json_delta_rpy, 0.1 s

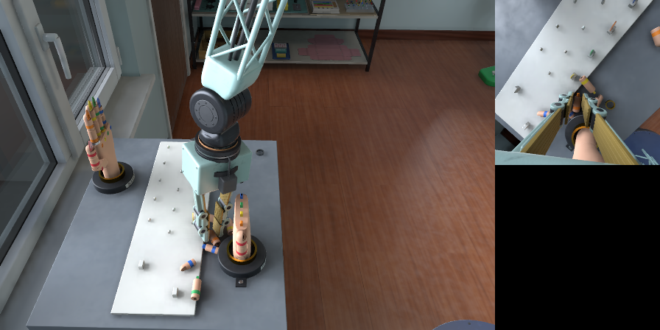R 834 -178 811, 11 5 -99, -85 -52 -11, 24. Base. Camera 741 404 1544, 1 -74 -67, -100 -2 1

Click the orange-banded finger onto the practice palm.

{"arm": {"grip": 0.00}}
